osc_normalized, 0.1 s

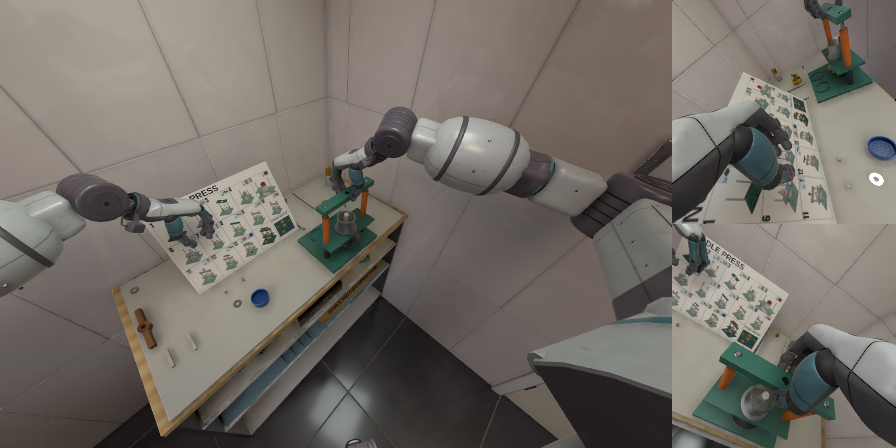R 660 -201 1099, 0 1 -100, 88 48 1, 30, tips 21 35 153, 33 85 154, 9 86 153. L 651 259 1032, -1 1 -100, -72 69 1, 25, tips 22 -35 153, 34 -80 155, 9 -80 155. Base. Head -15 46. Camera 121 -21 1539, 67 -18 -72, -26 -97 0

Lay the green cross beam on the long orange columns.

[0.006, -0.001, -0.024, 0.000, 0.000, 0.000, 0.74, 0.000, 0.000, 0.000, 0.000, 0.000, 0.000, 0.000, 0.000, 0.000, 0.000, 0.000, 0.000, 0.000, 0.000, 0.000, 0.59, 0.000, 0.000, 0.000, 0.000, 0.000, 0.000, 0.000, 0.000, 0.000, 0.000, 0.000, 0.000, 0.000, 0.000]
